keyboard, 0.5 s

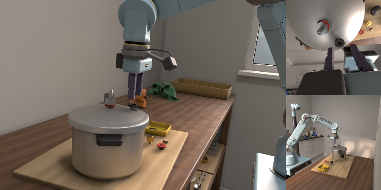R -16 130 613, -1 100 0, 31 0 95, 40. Camera 335, 2 21 98, 100 -8 0

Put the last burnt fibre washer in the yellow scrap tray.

> a1 f13
